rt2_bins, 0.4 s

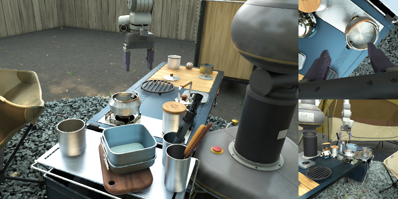R 296 370 550, 0 0 -100, 3 100 0, 79. Camera -530 702 832, 82 -38 -42, -40 -91 4

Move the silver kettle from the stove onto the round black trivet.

0 120 136 114 128 128 76 111
